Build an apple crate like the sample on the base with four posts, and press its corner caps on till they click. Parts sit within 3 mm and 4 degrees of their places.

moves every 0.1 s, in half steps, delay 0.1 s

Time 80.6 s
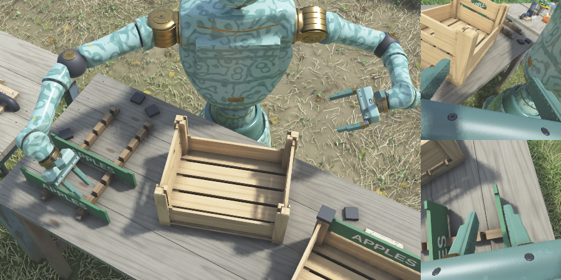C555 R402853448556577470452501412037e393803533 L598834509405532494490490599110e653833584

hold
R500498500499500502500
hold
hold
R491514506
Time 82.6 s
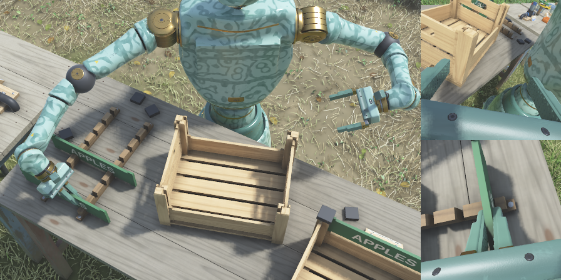C555 R393877451555578469452500412008e397814528 L598834510405532494490490599110e653833584

hold
R500472500
R500440500
R500410500
R504396499
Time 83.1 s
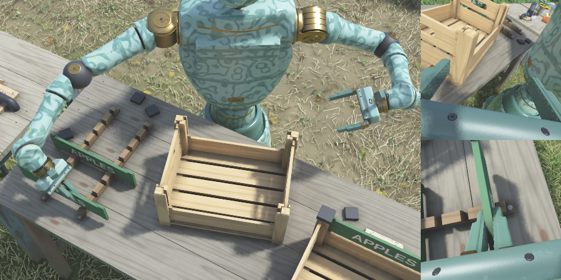C555 R393868451555578470452500412008e396811530 L598834509405532494490489599110e653833584

R518398498500496500500
R538406495e490458509
R563420489502496500500
R581432486500494500500
R591442486500494500500
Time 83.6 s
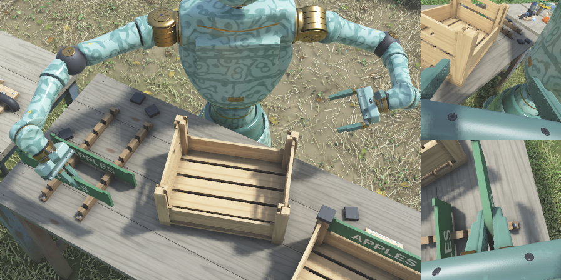C555 R406841449556578472455500411008e392798534 L598834510405532494490489599110e653833584

R593444485500494500500
R593444485500494498500
R595446485500492498500
R593448485500492500500
R595450485500492500500e523474468
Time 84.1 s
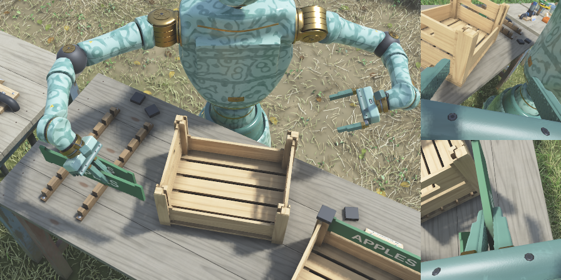C555 R430828445557578475460500408008e394795531 L598834509405532494490490599110e653833584

R598454486500492500500
R599458484500492500500
R601462483498492500500
R601468485498492499500
R603472485500492498500
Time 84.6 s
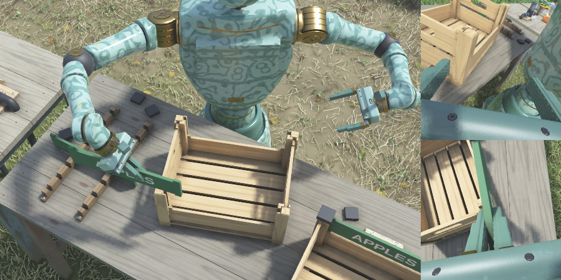C555 R460816440559578480468500405008e405788518 L598834509405532494490490599110e653833584

R603478483500492500500
R605484484500492500500
R605488484500492500500
R605494484500494500500
R607498484498494500500
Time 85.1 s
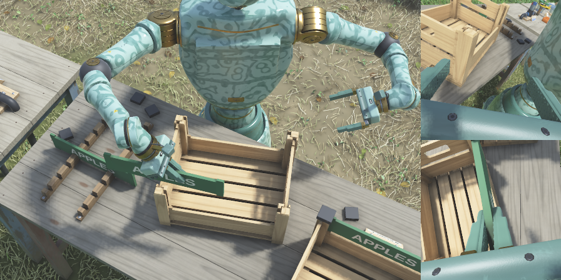C555 R487812436561578485475501403008e418786508 L598834509405532494490490599110e653833584

R607500484498494499500e573492463
R607502484498494499500
R605506482498496500500
R601514483500496500500
R572528491500496500500
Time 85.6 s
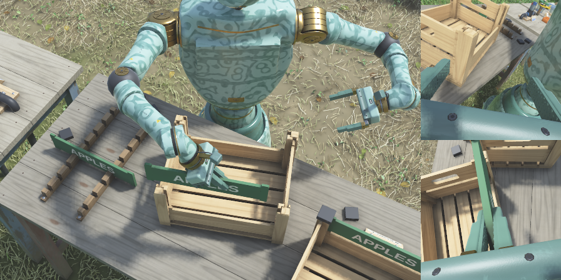C555 R519814431561578488481501402008e445785496 L598834509405532494490489599110e653833584

R538538495498496500500
R512524497
hold
R499498502
hold
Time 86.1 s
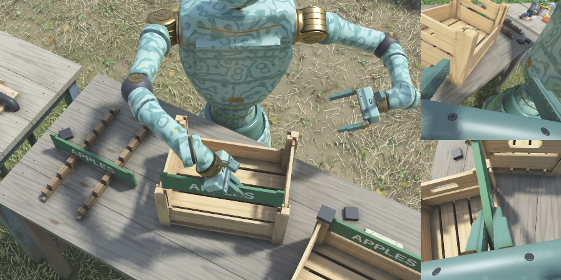C555 R524819430562578489482500402008e449788494 L598834509405532494490489599110e653833584

R498502500
R498520500500500498500
R498536500
R498536500
R499532502
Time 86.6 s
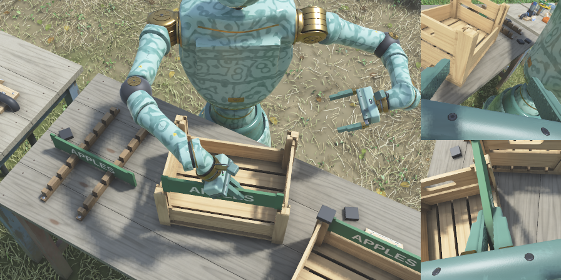C555 R524825430562577489482500402008e448790494 L598834509405532494490489599110e653833584

R499542504
R499558502
R500580502
R500586502502500500500
R501570504
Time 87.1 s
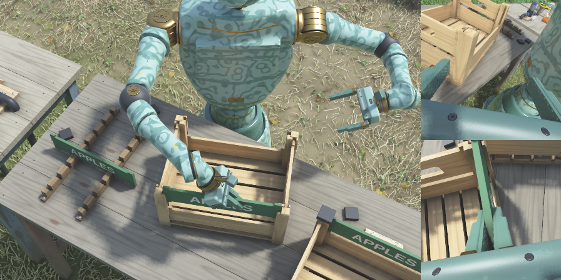C555 R524844430563577489482500402009e446801494 L598834509405532494490489599110e653833584

R501546504
R501522504
hold
hold
hold
R500504502502500500525
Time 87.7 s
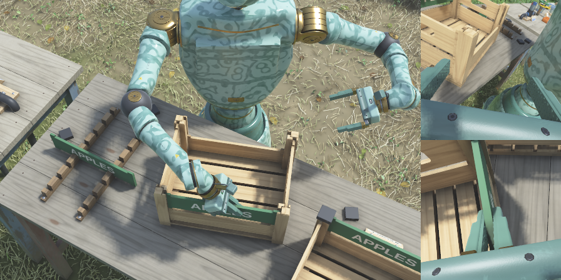C555 R524850430562577488482500402008e446805494 L598834510405532494490490599110e653833584

hold
R500498502
hold
R498482500
R498456499
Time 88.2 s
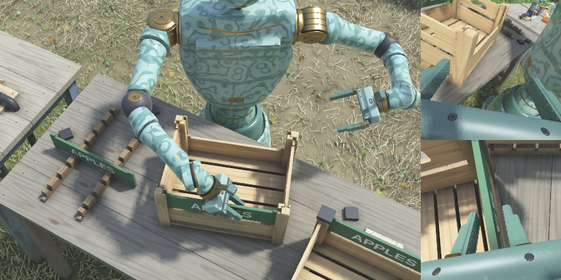C555 R524850430563577489482500402033e446805494 L598834509405532494490489599110e653833584

R487436505500502500500
R465432519500504500500
R437444530500506500500
R417464539500506500500
R406480546500506502500
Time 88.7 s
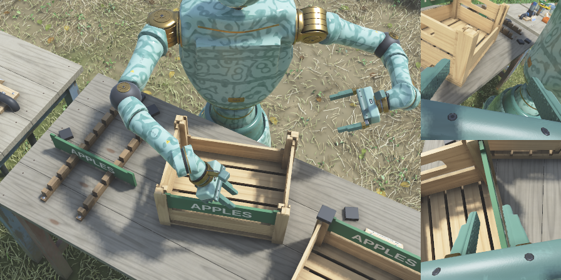C555 R517836433562577487479500402033e436797497 L598834509405531494490490599110e653833584

R403488549500506502500
R403490549502506500500
R401494549502508500500e415494564
R401500549502510500500
R403504549502510500500
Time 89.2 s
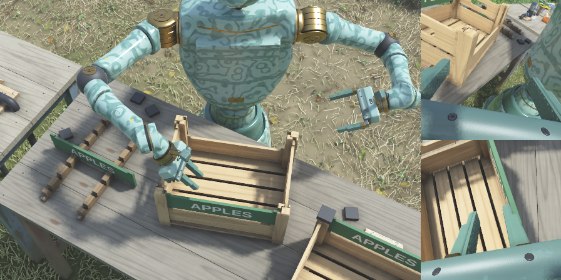C555 R490832446561577482472500404033e411795511 L598834509405531494490489599110e653833584

R403512549500508502500
R405516548500508502500
R405520548502508501500
R405526548502508500500
R405530548502508500500
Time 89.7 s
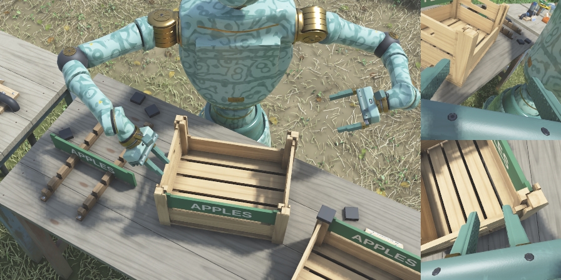C555 R464835459559577477463500407033e393797533 L598834510405532494490490599110e653833584

R406532546500508502500
R408536545500508502503
R410538545502508500500
R411540547502506500500
R413540546500506500500
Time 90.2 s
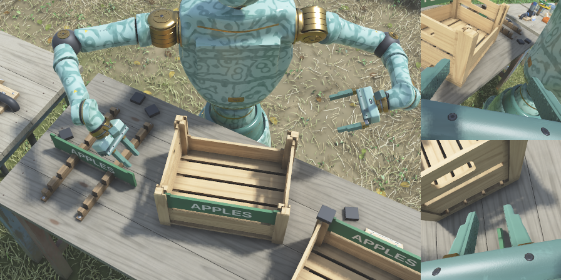C555 R438845471557577472456500410036e385801555 L598834510405532494490490599110e653833584

R419536540500506502500
R436528532500504502500
R460518520
R483508508
hold
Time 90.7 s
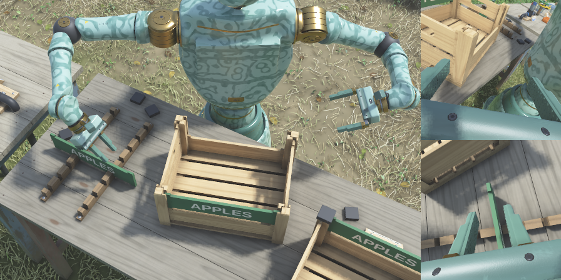C555 R419853481555578470452500412036e383801569 L598834510405532494490490599110e653833584

hold
R500498500
R491510506
R477534514e500506508
R468560520e500510508
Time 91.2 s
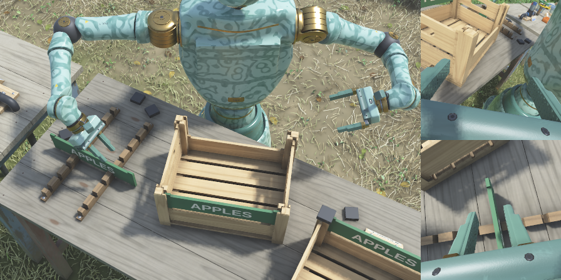C555 R417856482555578470452500412036e383801569 L598834509405532494490490599110e653833584

R468582520501502498500
R477584516
R490566509500500500500
R499542502
R500518502
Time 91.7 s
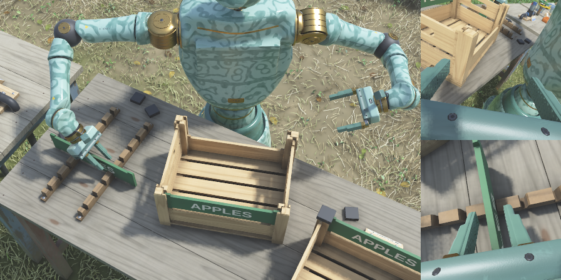C555 R412876485556578470452501412036e383803567 L598834510405532494490489599110e653834584

hold
hold
R500498500500500500463
hold
hold
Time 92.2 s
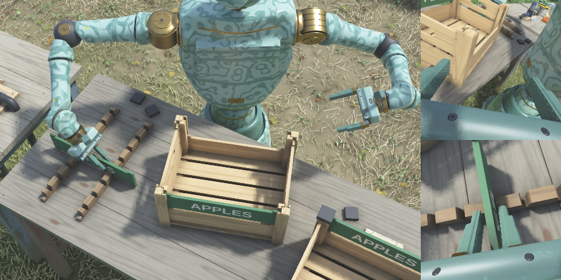C555 R411877485555578470452500413010e383803567 L598834510405532494490490599110e653834584

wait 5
R502500501
hold
hold
R500472502
R500442502
R502414501
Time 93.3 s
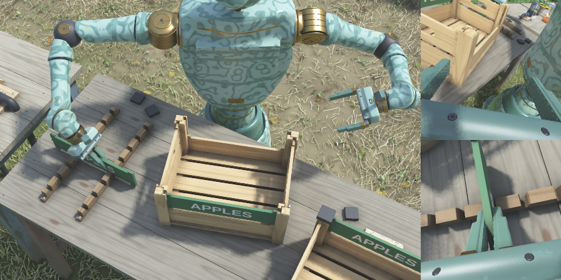C555 R411873485555578470452501412009e383802570 L598834509405532494490489599110e653834584

R504398499
R512396499500498500500
R527400500500496500500
R546406503500494500500
R563414505500494500500
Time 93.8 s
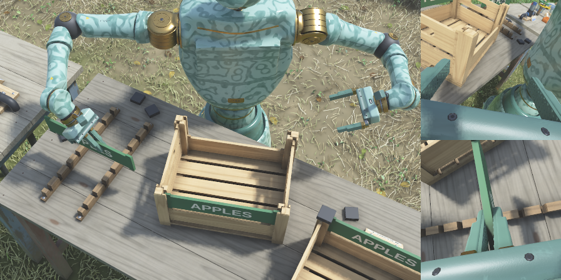C555 R415848486555578471453500412008e383800574 L598834510405532494490489599110e653834584

R573420505500494500500
R577424504500494498500
R581428505500494498500
R584432508500492500500
R591440509500490500500
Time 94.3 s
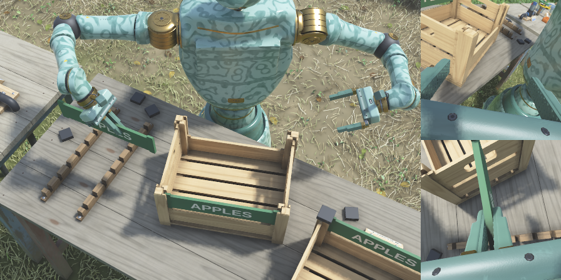C555 R435827488557578474457500410008e383799570 L598834510405532494490489599110e653834584

R595450508500490498500
R599460509500492498500
R603468510500492498500e509490430
R603476510500492500500e518484423
R605484509498492500500
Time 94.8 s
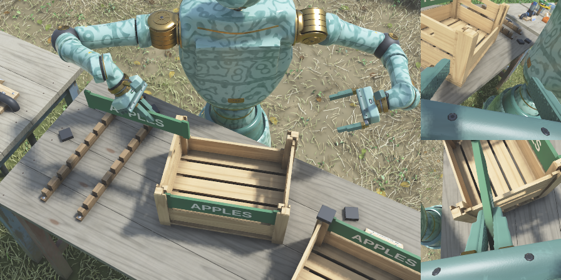C555 R461814490559578478465501406008e385798553 L598834510405532494490489599110e653834584

R607490509500492498500
R608494511500492498500
R606498511500492498500
R608500511500492498500
R607500509500492500500e567480413
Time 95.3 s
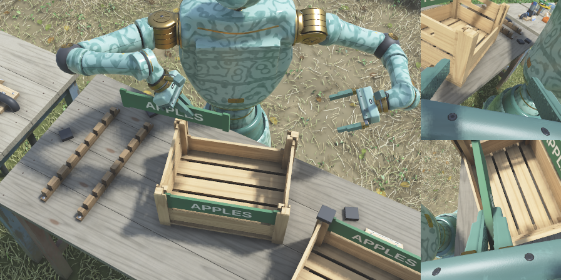C555 R491812493560578483472500404008e395794529 L598834510405532494490489599110e653834584

R607500509498492500500e575474420
R607500509498494499500
R607502509500496498500
R607508509500494500500
R601516508
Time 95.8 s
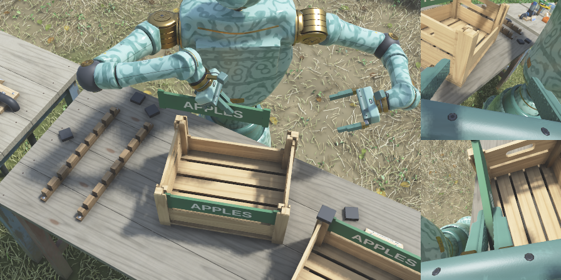C555 R520812496561578487478500402008e417789507 L598834510405532494490489599110e653834583

R572530507500496498500
R538538505500496498500
R515526501
hold
hold
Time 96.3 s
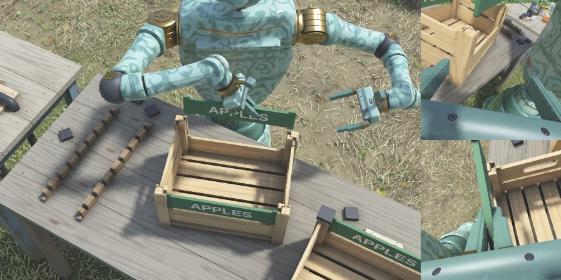C555 R537819497562578489482501402008e432790499 L598834509405532494490489599110e653834584

hold
R498500500
hold
R498500500
R498500499
hold
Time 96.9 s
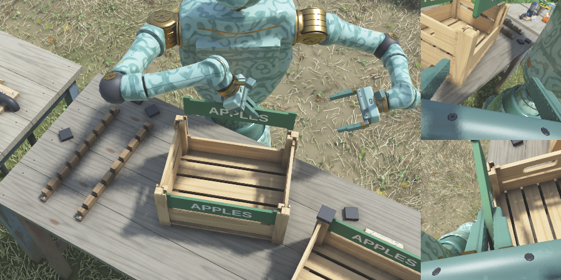C555 R537819497562578489482501402008e432790499 L598834510405532494490489599110e653834584

hold
hold
R496520507
R491538513498498500500
R494538508
R497534503
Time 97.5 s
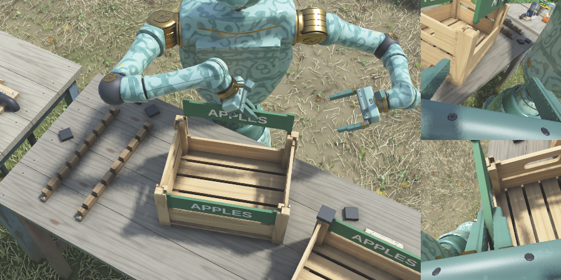C555 R536824498562578489482500402008e431793499 L598834509405532494490489599110e653834584

R499544502
R499558502
R500578502
R500588502
R499572504
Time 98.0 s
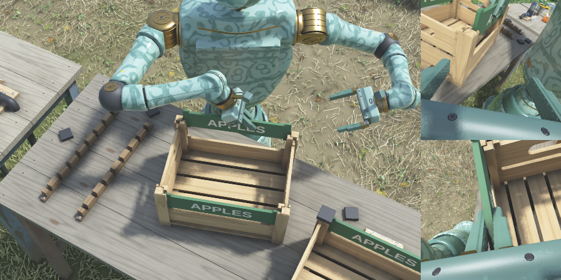C555 R536841498562578489482500402009e430805499 L598834509405532494490490599110e653834584

R499544504
R499522504
hold
hold
R501502504500500500525
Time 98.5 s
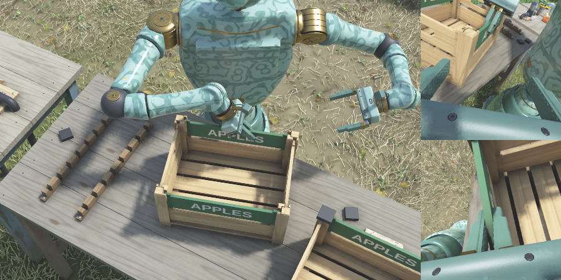C555 R536850498562578489482500402009e430809499 L598834509405532494490489599110e653834584

hold
R500500502
hold
R500488500
R500472500
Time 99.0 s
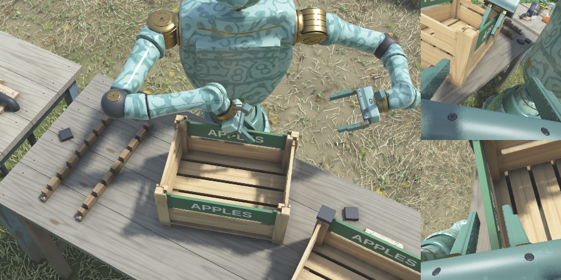C555 R536850499562578489482500402034e430809499 L598834510405532494490489599110e653834584

R500454500
R498438500e500456498
R500436500e500454498
R500450500
R500470500
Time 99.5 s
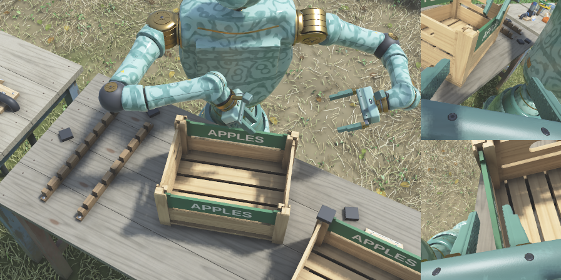C555 R536836499562578489482500402034e430801499 L598834510405532494490490599110e653834584

R500486500
hold
hold
hold
B499502498
B497506491
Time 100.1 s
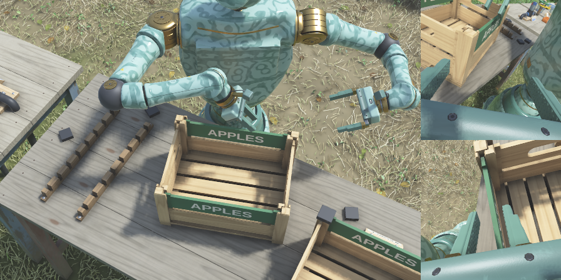C555 R536834499562578489482500402034e430798499 L598834510405532494490489599110e653834584

B494512481
B490519472
B487526464
B486531457
B484535451
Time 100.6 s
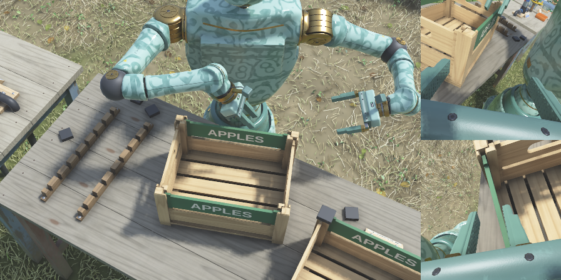C555 R536834502561578484474500403034e431798511 L599834508405532502498489599110e660834577

B483538446
B482540443
B481541443
B481541443
B482539444
